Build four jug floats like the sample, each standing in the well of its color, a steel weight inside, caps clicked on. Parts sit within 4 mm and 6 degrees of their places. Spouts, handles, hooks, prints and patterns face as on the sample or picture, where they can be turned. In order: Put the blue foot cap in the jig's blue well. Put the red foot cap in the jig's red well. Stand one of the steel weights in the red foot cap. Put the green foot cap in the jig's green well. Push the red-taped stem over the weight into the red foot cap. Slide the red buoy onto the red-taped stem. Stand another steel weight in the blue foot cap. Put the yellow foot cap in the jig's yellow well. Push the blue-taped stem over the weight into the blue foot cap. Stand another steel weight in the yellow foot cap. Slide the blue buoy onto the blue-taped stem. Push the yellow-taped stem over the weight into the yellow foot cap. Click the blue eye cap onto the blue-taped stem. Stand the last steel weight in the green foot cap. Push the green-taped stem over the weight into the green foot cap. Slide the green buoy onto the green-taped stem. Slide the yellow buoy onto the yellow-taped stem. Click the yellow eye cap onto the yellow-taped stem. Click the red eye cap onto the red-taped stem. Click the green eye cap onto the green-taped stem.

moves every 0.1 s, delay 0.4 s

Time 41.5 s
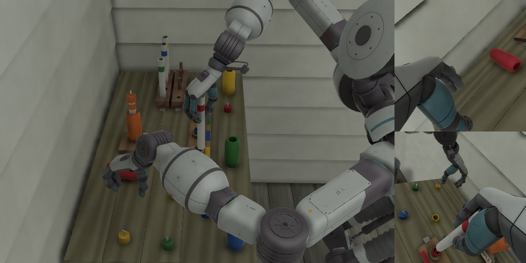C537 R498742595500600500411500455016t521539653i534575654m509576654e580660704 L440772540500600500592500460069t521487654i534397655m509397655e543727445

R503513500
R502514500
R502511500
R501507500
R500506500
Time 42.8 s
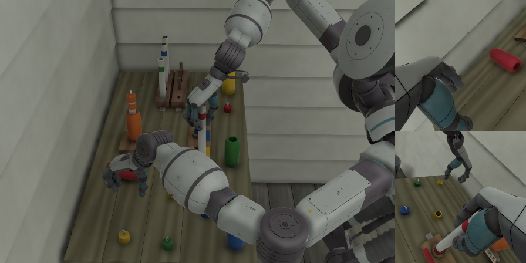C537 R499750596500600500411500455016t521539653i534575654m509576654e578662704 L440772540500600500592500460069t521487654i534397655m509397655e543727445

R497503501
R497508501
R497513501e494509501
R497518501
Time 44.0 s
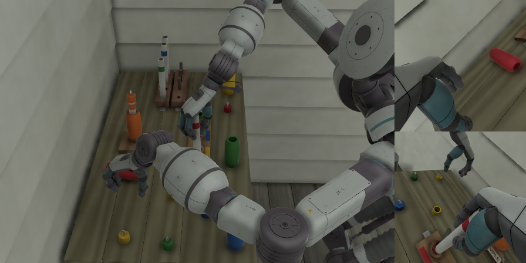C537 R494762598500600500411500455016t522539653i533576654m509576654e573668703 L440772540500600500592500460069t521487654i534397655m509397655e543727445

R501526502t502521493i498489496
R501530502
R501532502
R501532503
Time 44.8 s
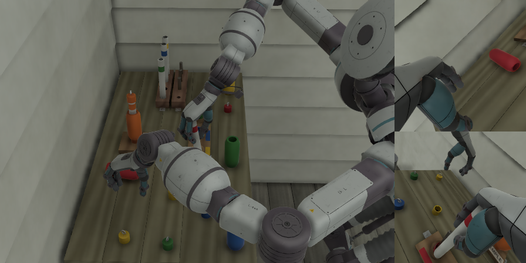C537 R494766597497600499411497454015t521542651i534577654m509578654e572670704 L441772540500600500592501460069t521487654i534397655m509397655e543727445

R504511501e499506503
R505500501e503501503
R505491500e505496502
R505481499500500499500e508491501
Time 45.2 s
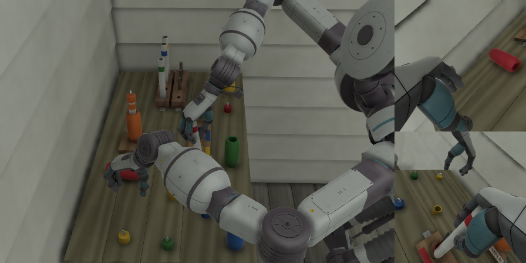C537 R494766597497600499411497454015t520541651i534577654m509578653e572670703 L441772540500600500592500460069t521487654i534397655m509397655e543727445

R505473498
R506472498
R505472497
R504473498
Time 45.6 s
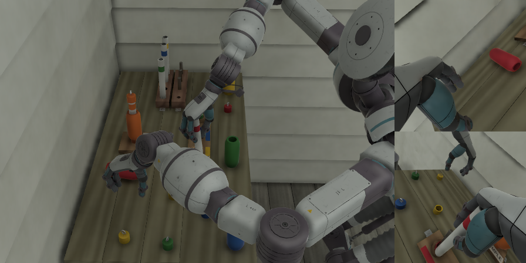C537 R496764597499600500411499454016t521540652i534576654m509577654e573669704 L440773540500600500592500460069t521487654i534397655m509397655e543727445

R503474498
R504475498501500499500
R504481498
R502486499
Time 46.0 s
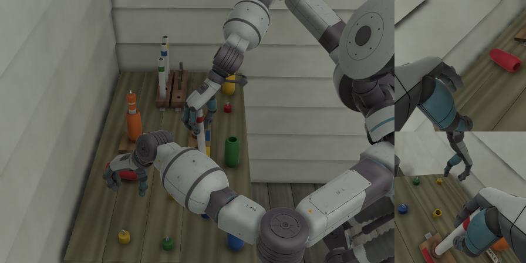C537 R498753596499600500411499455016t521540652i534576654m509577654e577664704 L440772540500600500592500460069t521487654i534397655m509397655e543727445

hold
R500498500
hold
hold
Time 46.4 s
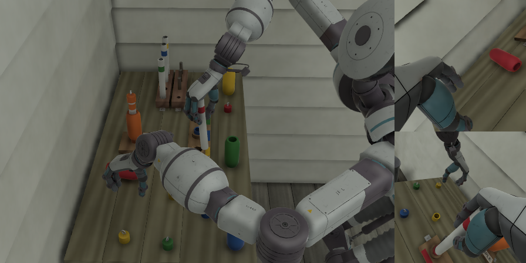C537 R499743596500600500411500455016t521540652i534576654m509577654e581659704 L440772540500600500592500460069t521487654i534397655m509397655e543727445

R500500500499500501500
hold
R501501502498500502500
R502501501498500503500
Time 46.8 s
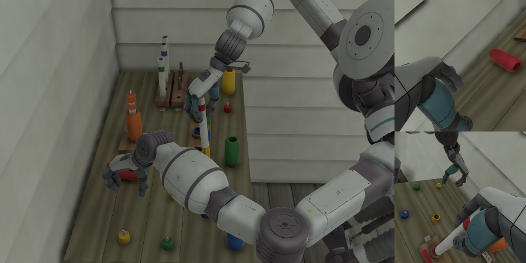C537 R500741596500600500411500455016t521540652i534576654m509577654e581659703 L440772540500600500592500460069t521487654i534397655m509397655e543727445

R502501501498499504500
R501500501498500504500
R501501501498500503500
R500501501498500502500t503522493i499490497m499489496
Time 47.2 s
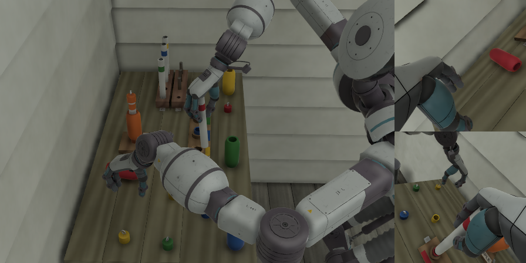C537 R500741596498600499411498455016t521540652i534576654m509577654e582660705 L440772540500600500592500460069t521487654i534397655m509397655e543727445

hold
R500500500
hold
hold
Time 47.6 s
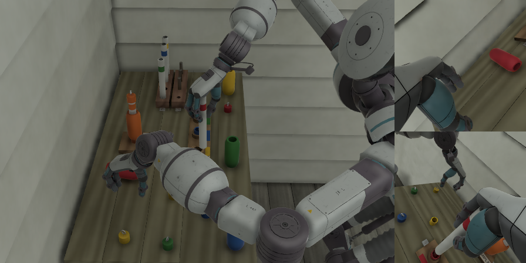C537 R500742596493600496411492455016t521540652i534576654m509577654e584661707 L440772540500600500592500460069t521487654i534397655m509397655e543727445

R501504501e498505502
R502510501
R502515502
R502516502
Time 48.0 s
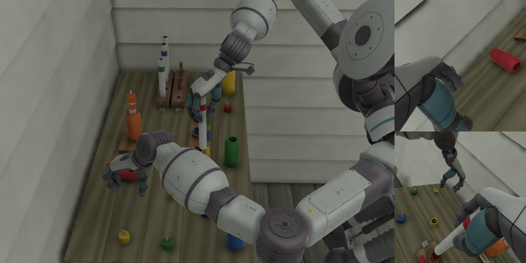C537 R500742596492600495411491454016t521541652i535576654m508577654e584662708 L440772540500600500592500460069t521487654i534397655m509397655e543727445

R502512501
R501508500
R500506500
R500507500
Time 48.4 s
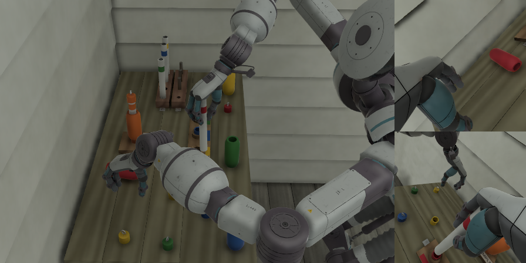C537 R501745596492600495411491455016t521541652i535576654m508577654e583664708 L440772540500600500592500460069t521487654i534397655m509397655e543727445

R499506500
R498503500
R496501501
R495502501
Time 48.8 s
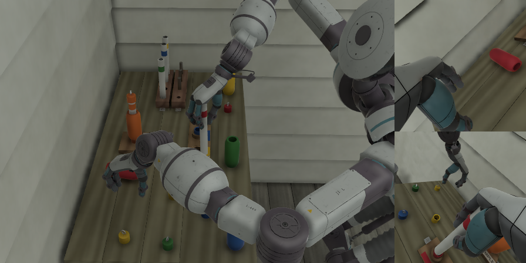C537 R501749597492600495411491454016t521541652i535576654m508577654e582665709 L440772540500600500592500460069t521487654i534397655m509397655e543727445

R494503501
R494503501t501521493i497490497m500488495
R494502501
R494502501
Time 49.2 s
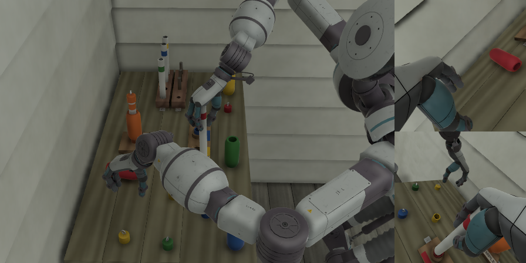C537 R500751597492600495411491454016t521541652i535576654m508577654e581666709 L440772540500600500592500460069t521487654i534397655m509397655e543727445

R495502501
R497503501500500501500
R497507501
R497512501
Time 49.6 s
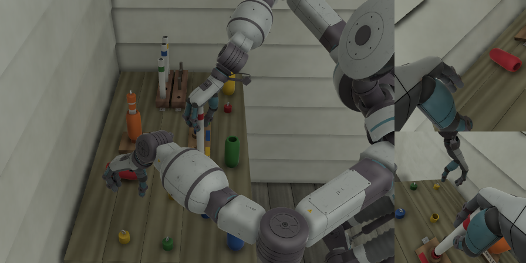C537 R498752597493600495411491454016t521540652i534576654m508577654e580666708 L440772540500600500592500460069t521487654i534397655m509397655e543727445

R496517500
R496518500e491512499
R497517501
R498514501
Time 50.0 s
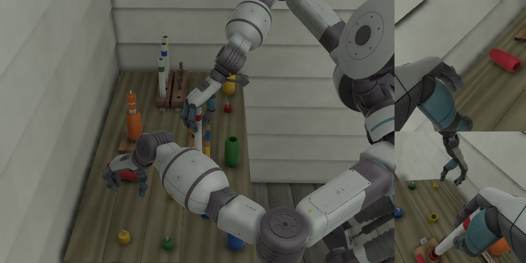C537 R496754598492600495411491454016t520540652i533576654m508577654e579667708 L440772540500600500592500460069t521487654i534397655m509397655e543727445

R499512500
R499511500
R501513500500500501500
R502516500500500503500
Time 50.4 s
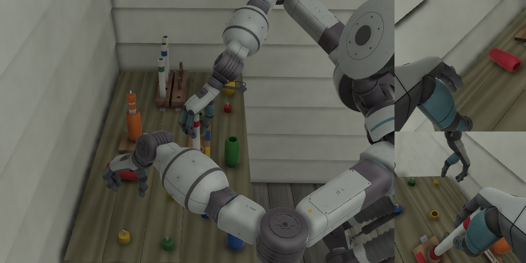C537 R495761598492600496412491454016t520540652i533577654m508577654e576671708 L440772540500600500592500460069t521487654i534397655m509397655e543727445

R502521500t505520494i499489497
R500526501
R499530501
R498533502
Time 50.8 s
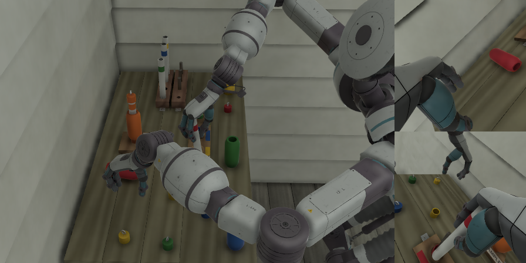C537 R495765598492600496412491454016t519541652i533576654m508578655e575673708 L440772540500600500592500460069t521487654i534397655m509397655e543727445

R499534502
hold
hold
hold
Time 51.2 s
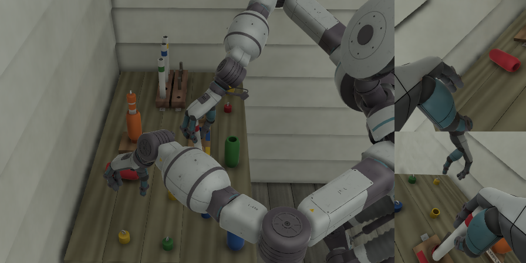C537 R495765597489599496412488454015t518541651i534575654m508577654e574674708 L441771540499600500592501460069t521487654i534397655m509397655e543727445

R499528502
R500522502
R502513501
R504503501499500498500e503503504
R505493500e505498503
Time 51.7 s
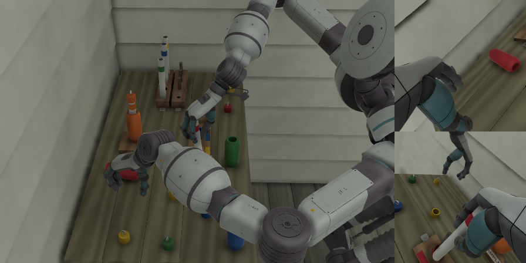C537 R495766597489599496412488454015t518541651i534575654m508578654e574674708 L441771540500600500592501460069t521487654i534397655m509397655e543727445

R505483499e508492502
R505475498e510487501
R506472498t502521493e511486501
R506472499500500499500e511486500
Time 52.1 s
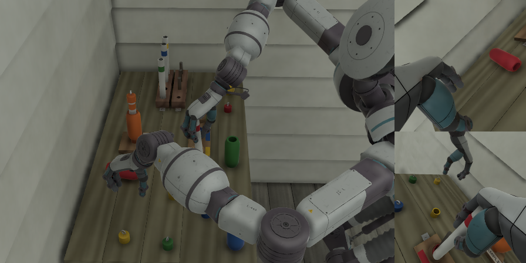C537 R496765598490599496412489454016t519541651i534575654m508578655e575673708 L440772540500600500592500460069t521487654i534397655m509397655e543727445

R505473499e511487500
R504474499
R504476499
R504481500
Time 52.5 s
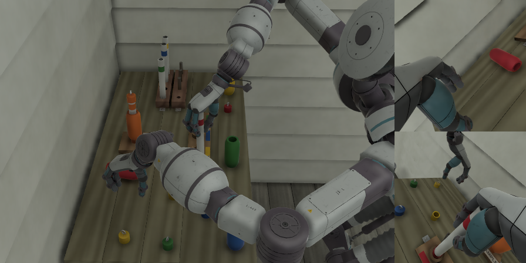C537 R498756597490599496412489454016t521540652i534576654m508577654e579669709 L440772540500600500592500460069t521487654i534397655m509397655e543727445

R503487500500500499500t501522493m500489496
R501494500
hold
hold
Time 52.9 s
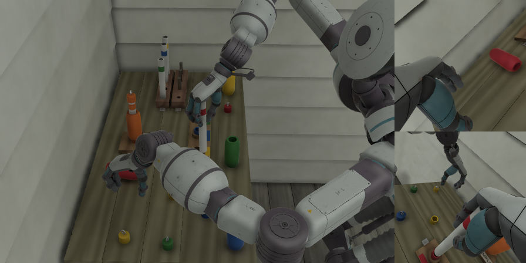C537 R500746597491600496412490454016t521540652i534576654m508577654e583664709 L440772540500600500592500460069t521487654i534397655m509397655e543727445

hold
R499503499
R498506499
R497508498
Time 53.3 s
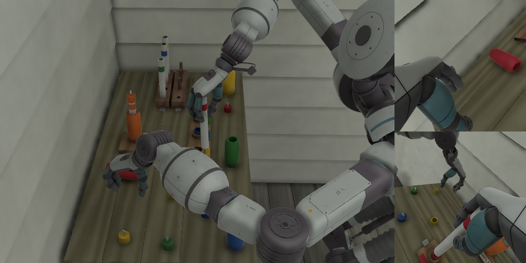C537 R501742597492600496411491454016t520540652i534576654m509577655e585662708 L440772540500600500592500460069t521487654i534397655m509397655e543727445

R496509498t501521493
R497511498
R498511499
R499508500
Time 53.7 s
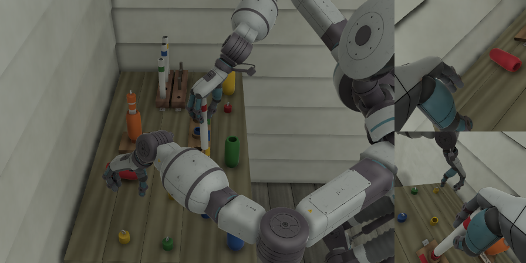C537 R501743596492600496412491454016t520540652i534576654m509577655e584662708 L440772540500600500592500460069t521487654i534397655m509397655e543727445

R499506500
R500506500
R500507500
R499506500
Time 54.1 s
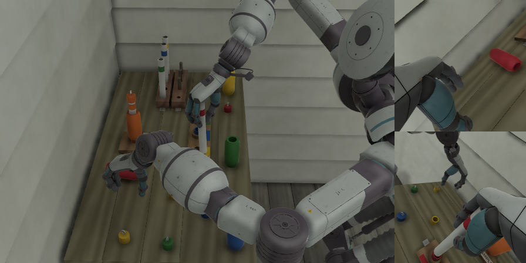C537 R499747596492600496411491454016t520540652i534575654m509577655e581664707 L440772540500600500592500460069t521487654i534397655m509397655e543727445

R498503501
R497502501
R496502501
R495502502
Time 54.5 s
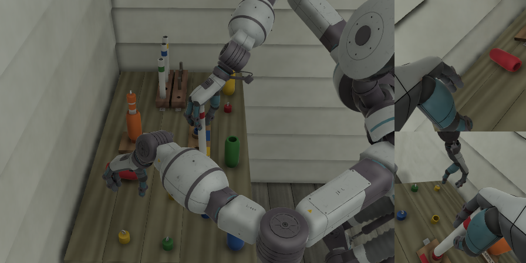C537 R499750596492600496412491454016t520540652i534575654m509577655e580665707 L440772540500600500592500460069t521487654i534397655m509397655e543727445

R494502502
R494503502
R495503502t500521493i498491497
R497502501
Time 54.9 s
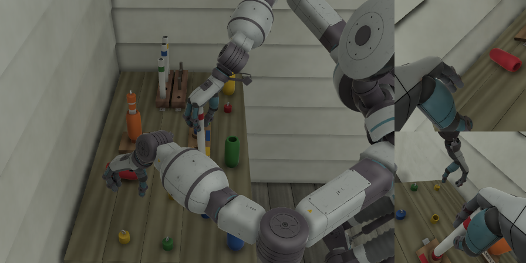C537 R498752596492600496412491454016t520540652i534575654m509577655e580665707 L440772540500600500592500460069t521487654i534397655m509397655e543727445

R498502501
R498507501e496507502
R497513501
R497518501
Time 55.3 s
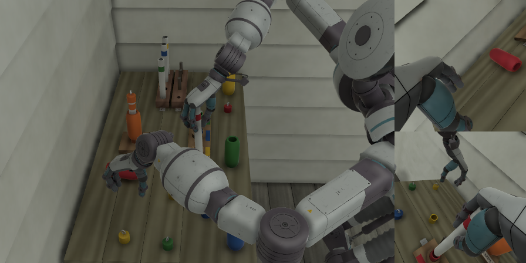C537 R496753597492600496411491454016t519540652i534575654m509577655e579666707 L440772540500600500592500460069t521487654i534397655m509397655e543727445

R496519501
R497517501
R498514501
R499512501t503521493m499487494
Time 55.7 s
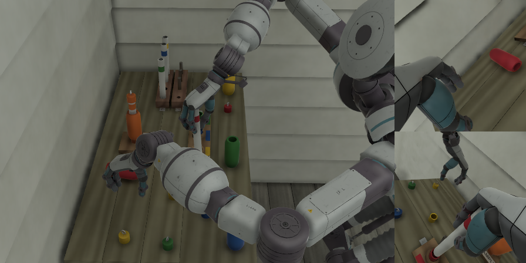C537 R495755597492600496411491454016t518540652i534575654m509578655e577668707 L440772540500600500592500460069t521487654i534397655m509397655e543727445

R500511500500500501500
R503513500500500503500
R505516501499501505500
R504521501499501504500t506521493i498491496
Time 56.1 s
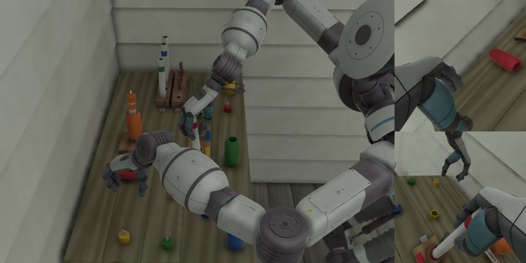C537 R494763598492600496412491454016t517541652i534575654m509578655e575671707 L440772540500600500592500460069t521487654i534397655m509397655e543727445

R501526502
R499531501
R498534501
hold
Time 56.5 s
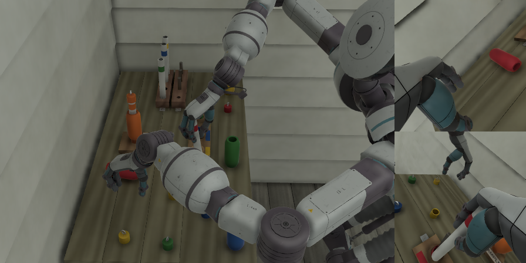C537 R495765598489599496412489454016t517540652i534575654m508578655e574673708 L441772540500600500592500460069t521487654i534397655m509397655e543727445

hold
hold
R499528502
R500522501
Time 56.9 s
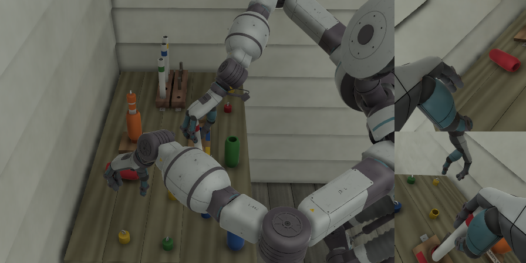C537 R495766597487599496412486455015t517540651i534574653m508577654e574675708 L441771540499600500592501460069t521487654i534397655m509397655e543727445

R501513501e499510504
R502503500499500498500e502503503
R503492499e505496502
R503483498499499499500e507490500
R504474497e509485498
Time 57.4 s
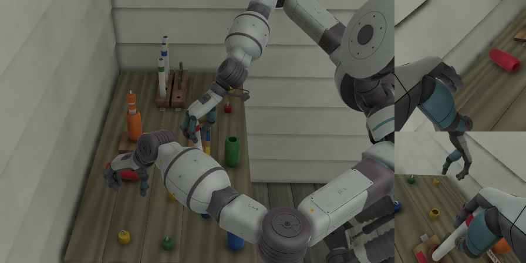C537 R496766597487599496412487455015t517540651i534574653m508577654e574674708 L441772540500600500592500460069t521487654i534397655m509397655e543727445

R504471498500500499500e510484499
R504472498
R503473498500500499500
R503474498500500499500
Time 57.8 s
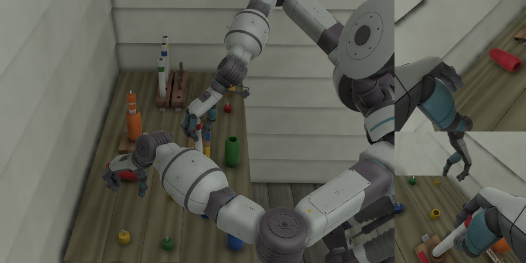C537 R496762597489599495412489454016t520540652i534575653m508577654e576672708 L440773540500600500592500460069t521487654i534397655m509397655e543727445

R503476498t502521493i498490497
R503481499500500499500
R502487499
hold
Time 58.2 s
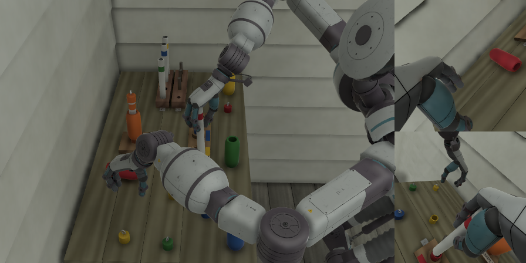C537 R498751596490599495412489454016t520540652i534575653m508577654e580666708 L440772540500600500592500460069t521487654i534397655m509397655e543727445

R500498500t501521493m500489496
hold
R500500500
R499500500
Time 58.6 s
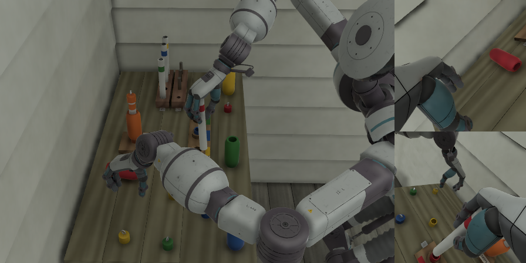C537 R499743596491600495411490455016t520540652i534575654m508577654e583662707 L440772540500600500592500460069t521487654i534397655m509397655e543727445

R495501499
R490501497501500500500
R483502494501500501500
R477502492501500502500
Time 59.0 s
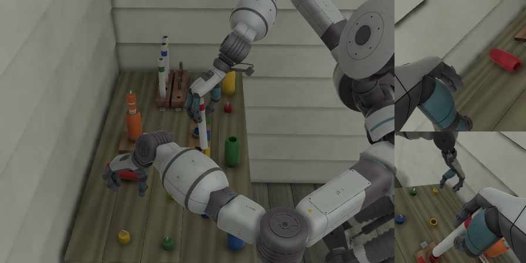C537 R499742596492600495411490455016t519540652i534575654m509577655e583661707 L440772540500600500592500460069t521487654i534397655m509397655e543727445

R474502492501500502500
R475502493501500502500t501521493i498491497e484503488
R480502495501500502500e486508493
R486501497e490510498
